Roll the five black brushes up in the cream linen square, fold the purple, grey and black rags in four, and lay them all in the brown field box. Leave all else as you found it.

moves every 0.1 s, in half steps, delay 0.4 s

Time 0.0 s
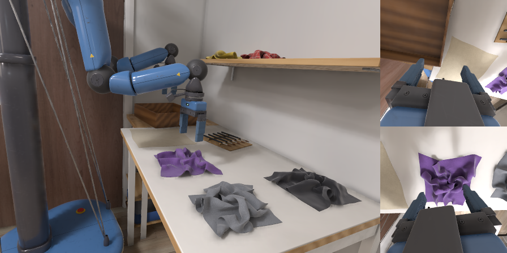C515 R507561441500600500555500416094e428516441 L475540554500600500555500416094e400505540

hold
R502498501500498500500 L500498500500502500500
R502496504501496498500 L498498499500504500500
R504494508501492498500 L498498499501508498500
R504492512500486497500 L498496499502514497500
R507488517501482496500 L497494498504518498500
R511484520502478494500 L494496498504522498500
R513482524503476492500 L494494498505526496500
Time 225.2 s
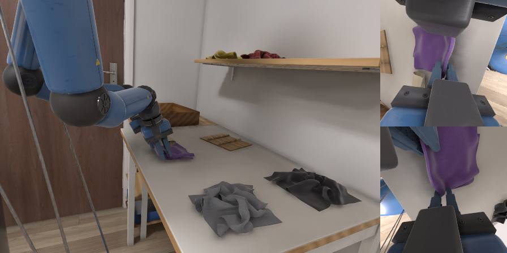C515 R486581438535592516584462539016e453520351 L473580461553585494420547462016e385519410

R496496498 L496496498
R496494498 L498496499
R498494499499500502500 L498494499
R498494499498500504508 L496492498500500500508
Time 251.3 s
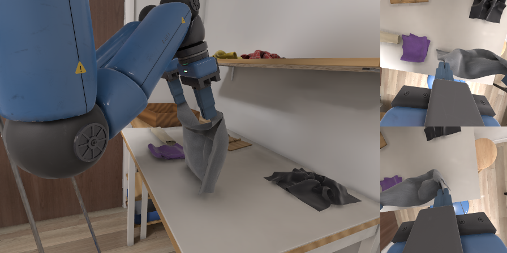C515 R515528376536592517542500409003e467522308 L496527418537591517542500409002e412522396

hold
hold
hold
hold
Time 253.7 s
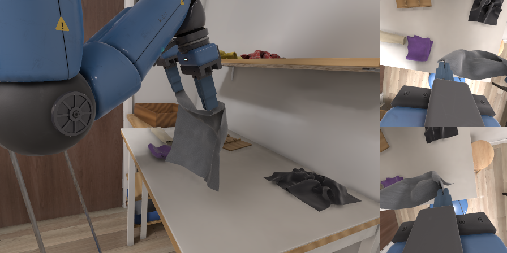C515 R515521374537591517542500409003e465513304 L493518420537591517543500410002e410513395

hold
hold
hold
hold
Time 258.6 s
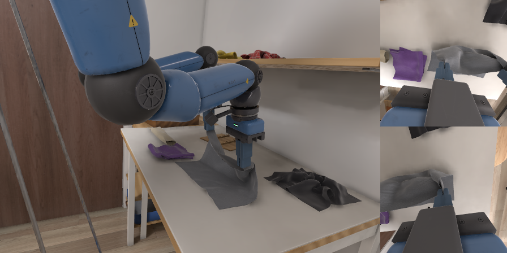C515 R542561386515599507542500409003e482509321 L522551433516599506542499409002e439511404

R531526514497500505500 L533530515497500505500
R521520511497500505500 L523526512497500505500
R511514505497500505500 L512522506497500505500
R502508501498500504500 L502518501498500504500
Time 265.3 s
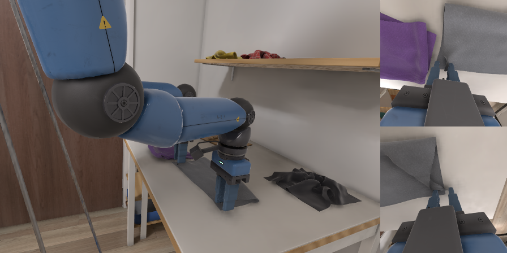C515 R529583372500600500543500410026e476511314 L498582433500600500542500409022e426513401

R507474486 L492474498501500498500
R505470489 L493472496502500496500
R504470493500500500524 L493472496502500496528
R505468498500494500500 L495470493503500495500
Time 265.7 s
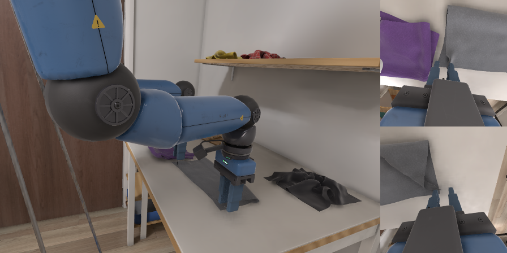C515 R531580368500600500543500409026e476512312 L497579434500600500542500409022e425513401

R507466504500486500500 L496468487504500493500
R511462510500478500500 L496466478505500491500
R514460512500472500500 L498464474505500489500
R516462513500470500500 L500466473505500489500
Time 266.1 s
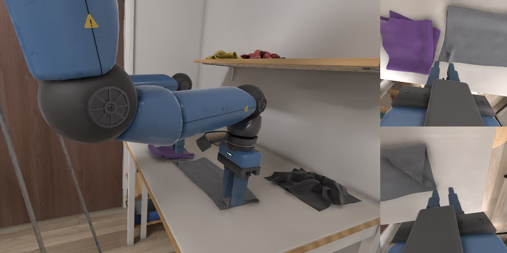C515 R532574366500600500543500410026e475512311 L496573434503600501542500409023e422513399

R514466512500470500500 L502470474505500491500
R513474509500476500500 L501478480502500492500
R510482507500484500500 L500486487501500494500
R504492505500492500500 L499492493
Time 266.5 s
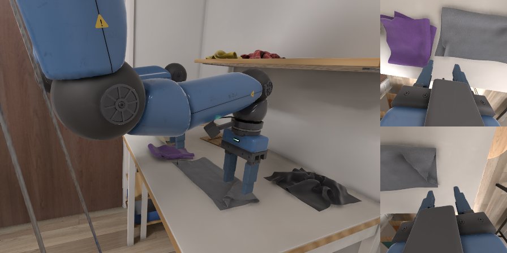C515 R535567368500600500556500417050e477511312 L495566429509599505542500409050e416513396

hold
R498500499
hold
L500502500
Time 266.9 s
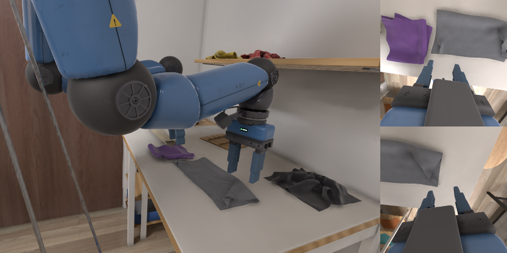C515 R538561370500600500571500429050e480511315 L495561425516599507542500409050e411513395

R500510500e500512500 L500510500e502512501
R500526500e500528500 L500526500e502528501
R500538500e500538500 L500536500e502540501
R500536500e500538500 L500536500e502538501
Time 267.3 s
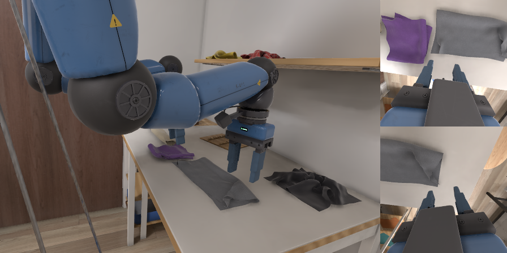C515 R537561370500600500571500430050e480511315 L495561425516599507542500409050e411513395

R500526500e500528500 L500526500e502530501
hold
R500502500
L500500500
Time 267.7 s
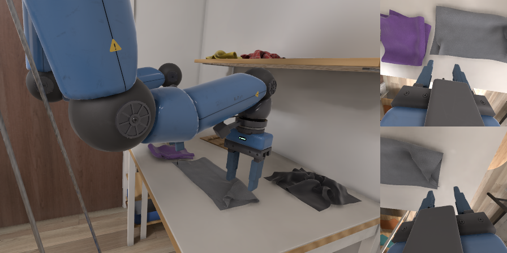C515 R537567370500600500571500430050e480516315 L495567425515599507542500409050e411518395

hold
hold
R500500500500498500520 L500500500500500500520
R502498501500496500500 L501500498
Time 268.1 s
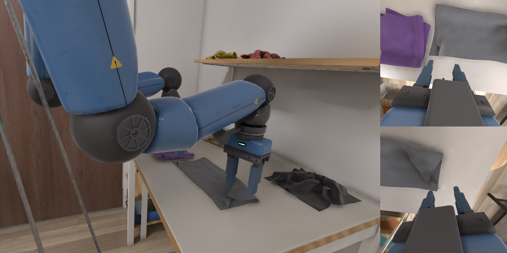C515 R537569370500600500571500429050e480519315 L495569425516599507542500409050e411522395

R501498503500494500500
R503498504500490500500 L502500496
R504498506498486499500 L504500497
R504498506498484499500 L505498496
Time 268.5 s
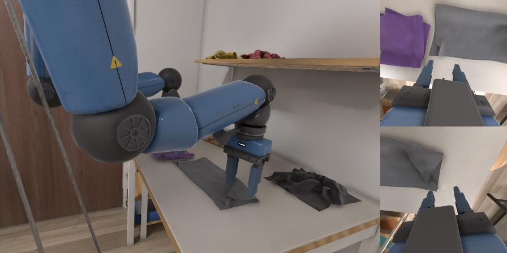C515 R538569370500600500572500430050e480519315 L495569425516599507542500409050e411522395

R505498507501480498500 L505498496501498498500
R507498508501478498500 L505500494
R506498510500476500500 L505500494
R506498510500474500500 L505500494
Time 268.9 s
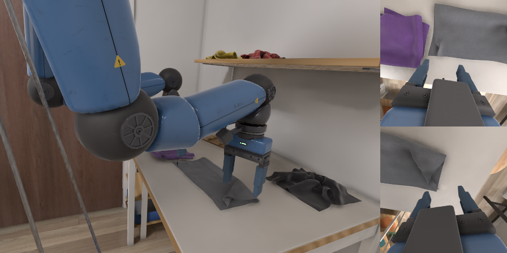C515 R538569371500600499577499437070e481519316 L496569424516599507542500409070e411522395

R508498511500470500500 L505500494501498498500
R507496513500468500500 L508500493
R507496513499468497500 L509498491
R507496513499468497500 L506498492501498498500
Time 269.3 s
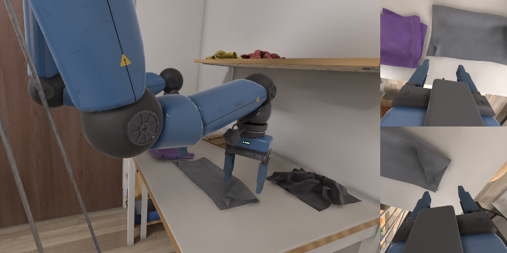C515 R540569373501600500587499451070e482518317 L497569423516598508543500410070e412522395

R507498513500466500500 L506500492
R509498513500466500500 L507500490
R508496515501466498500 L509500491501498498500
R508496515501464498500 L508500493
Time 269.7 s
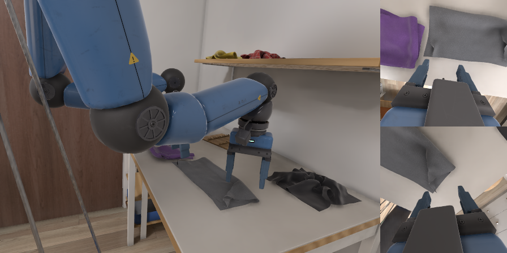C515 R541568376502600500596498474070e483518319 L499569421517598508544500410070e412522396

R508498515498464499500 L506500492
R508498515498464499500 L507500490
R508496515501464498500 L507500490501498498500
R506498514501466498500 L508500493
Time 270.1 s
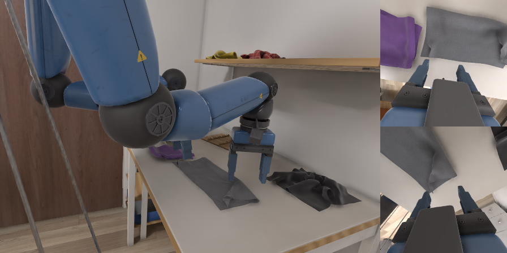C515 R543567379502600501600498500070e485517322 L501569419518598510545500411070e413522396

R506498514500466500500 L506500492
R506498514500468500500 L506498492
R504498513500468500500 L508498493501498498500
R504500513499470497500 L508500493
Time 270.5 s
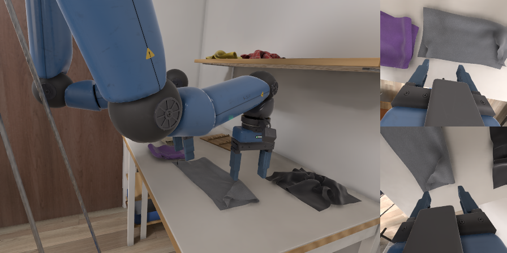C515 R545567382503600501596497528070e487515324 L502569417519598510546500411070e413522396

R504500513499472497500 L506500492
R502500514500472500500 L506500492
R502498514499472502500 L505500494
R502500514500470500500 L505500494501500498500
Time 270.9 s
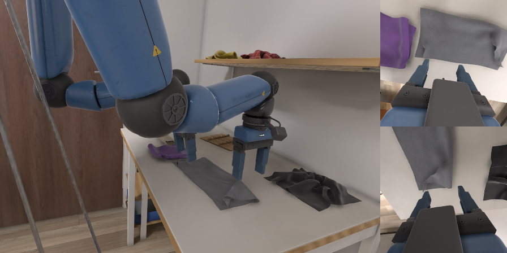C515 R546567385503600501586497551070e489514326 L504569416519598511547500412070e414522396

R501502516500470500500 L506502492
R500502518500470500500 L506502492
R499502520500468500500 L506502492
R498504521499468502500 L506504492
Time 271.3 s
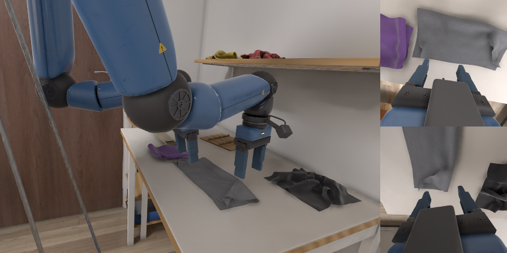C515 R547567388503600501573497568070e490513329 L505569414520597511547500412070e415522397

R498504521499468502500 L506504492501498498500
R498502521500468500500 L505504494
R498504521500468500500 L504504493
R498504521500468500500 L506504492
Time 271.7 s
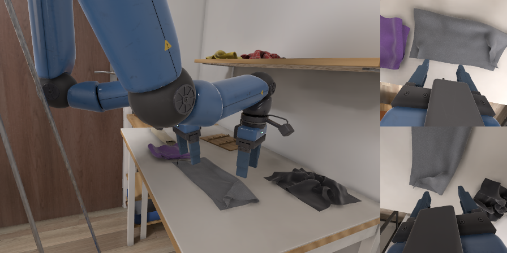C515 R547568392502600502555497584070e492512331 L507570413520597511547501412070e416522397

R496504521500470500500 L506506492
R495506522498470499500 L506506492
R497506523498470499500 L506504492
R495506522500472500500 L506504492501500498500
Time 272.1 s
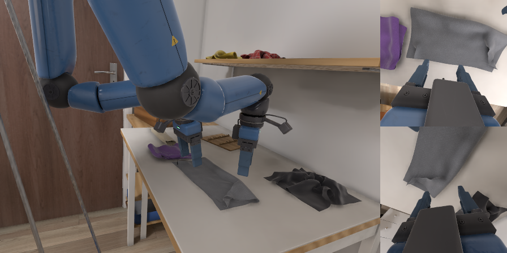C515 R546569397501600502535498594070e494509335 L508571411521597512548501412070e416522397

R494506520499472502500 L505506494
R494506520499472502500 L505506494
R494506520500476500500 L507506495
R494506520500478500500 L505506494
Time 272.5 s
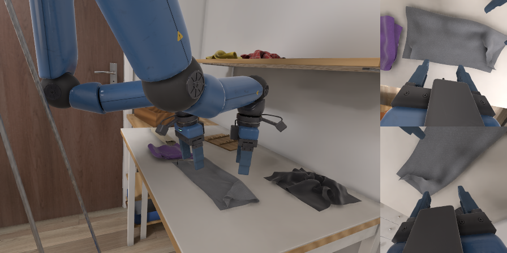C515 R545570402501600501510499600070e495507339 L509572409521597512548501412070e418522397

R495506518500478500500 L504506493
R494506517500480500500 L505506496
R493506514500482500500 L505506496501498498500
R493508514500484500500 L505506496
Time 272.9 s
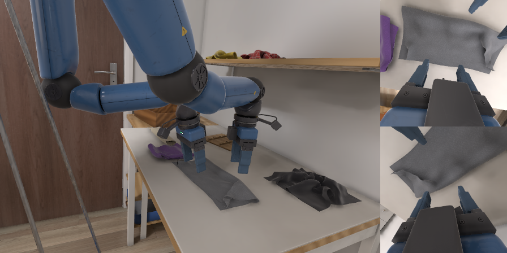C515 R544572407500600500490500599070e496504343 L511574408521597512548501412070e418522397

R494508512500486500500 L505506496
R494506512500486500500 L504508497
R492510512500488500500 L504508497
R490512511500488500500 L506508496499500502500
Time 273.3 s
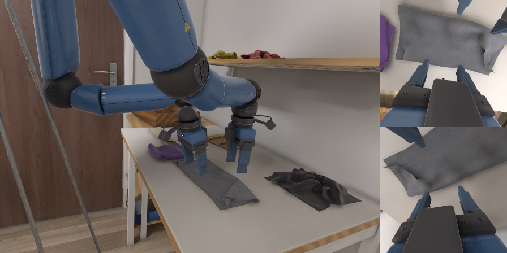C515 R543573410500600500476500597070e497502346 L512575407522597513549501413070e419522397

R492512512500488500500 L506510496
R492514512500490500500 L504512497499500502500
R493514510500490500500 L504512497
R493514510500490500500 L505510498497500501500
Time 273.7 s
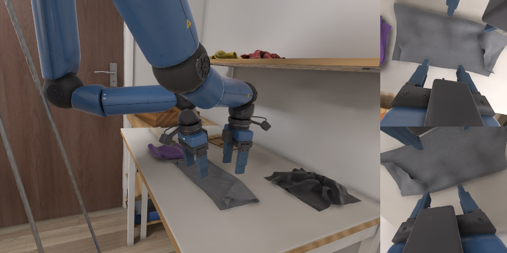C515 R542575413500600500466500594070e497500348 L513577406522597513549501413070e420522397

R495514511502492501500 L504510500
R493512510502494501500 L504510500499500502500
R494510508500494500500 L503508499
R496508507500494500500 L503506499
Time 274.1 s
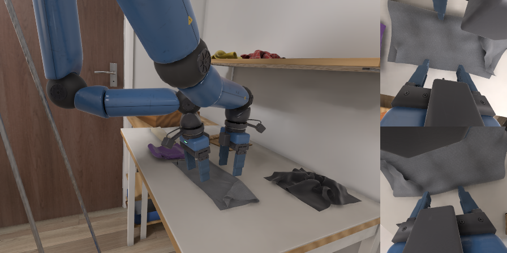C515 R540579415500600500457500590070e497498351 L514580406521597512549501413070e422522397

R498506504 L503504499
R497506501500498500500 L503502499
hold
hold
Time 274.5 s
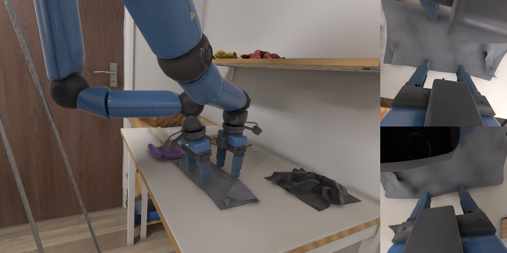C515 R538581417500600500453500588070e498496354 L515582405520597511549500413070e423522397

R500498500
hold
R500500500
R500508500 L500506500
R500516500 L500512500
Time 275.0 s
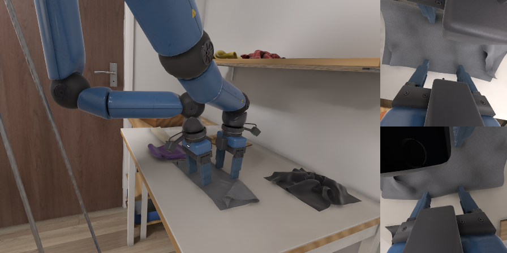C515 R538582418500600500452500587070e498494355 L515582405520597511549500413070e424522397

R500514500 L502512501
R500510500 L502508501
R500508500 L499508502
R500508500
L499506502
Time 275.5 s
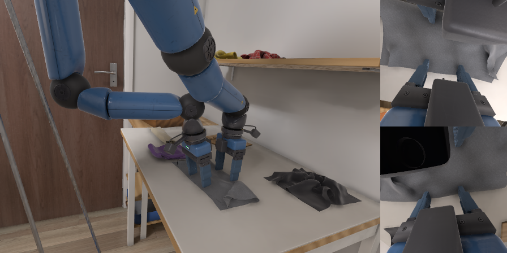C515 R538585418500600500452500587070e499493356 L515584405520597511549500413070e424522397

hold
L500508500
R498508499500500500491 L500508500499500502490
L499508502499500502490
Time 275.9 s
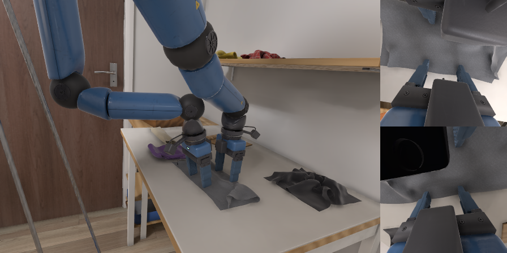C515 R538585418500600500452500588070e500490358 L516584405520597511549500413070e424522397

L499508502499500502490
R499506497
R499506497
hold
R499508497500500500493 L497506501500500500493
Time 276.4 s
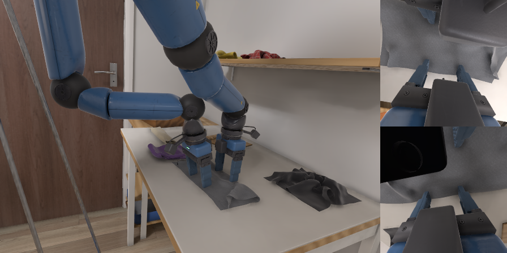C515 R538585418500600500452500587069e500490358 L516584405520597511549500413070e425522397

hold
R499508497
L500508500
hold
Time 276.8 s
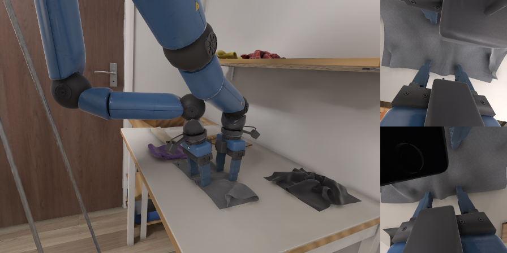C515 R538585418500600500452500587061e500491358 L516584405519598511549500413061e425522397

hold
R499506497500500500490 L499508502500500500492
R499508497500500500490
hold
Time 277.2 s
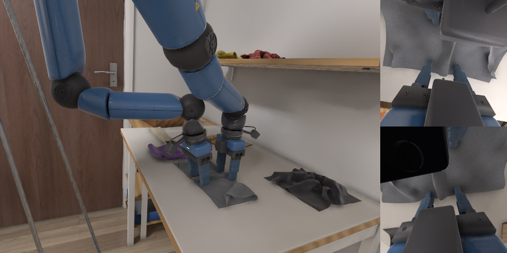C515 R538585418500600500452500587054e500491358 L516584405520597511549500413054e425522397

hold
hold
hold
R499508497500500500494 L500510500501500503492
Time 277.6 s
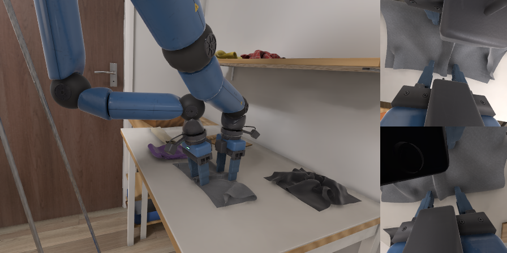C515 R538585418500600500452500587054e500491357 L516584405520597511549500413046e424522397

hold
R499508497499500502494 L499508502500500500500
hold
hold
R499508497500500500500
